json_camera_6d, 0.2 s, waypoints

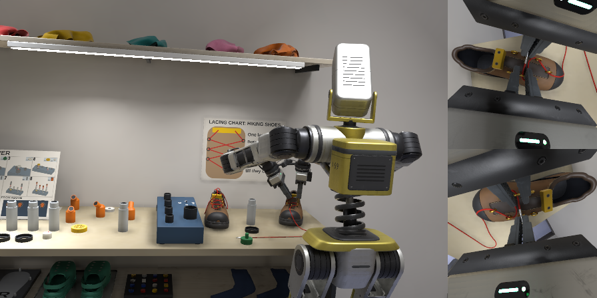R 339 209 1883, -6 95 30, 21 -29 93, 4. L 294 211 1897, 55 83 13, -21 28 -94, 13. Base. Camera 554, 6 -99 -13
{"right": {"position": [0.339, 0.209, 1.883], "rotation": [-0.976, -0.116, 0.184, 0.210, -0.286, 0.935], "gripper": 0.004}, "left": {"position": [0.294, 0.211, 1.897], "rotation": [0.811, -0.483, -0.330, -0.212, 0.284, -0.935], "gripper": 0.013}, "base": [0.000, 0.000, 0.000]}

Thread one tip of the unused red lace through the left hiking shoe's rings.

{"right": {"position": [0.341, 0.206, 1.883], "rotation": [-0.967, -0.201, 0.153, 0.207, -0.283, 0.936], "gripper": 0.000}, "left": {"position": [0.306, 0.210, 1.894], "rotation": [0.837, -0.441, -0.323, -0.211, 0.284, -0.935], "gripper": 0.013}, "base": [0.000, 0.000, 0.000]}
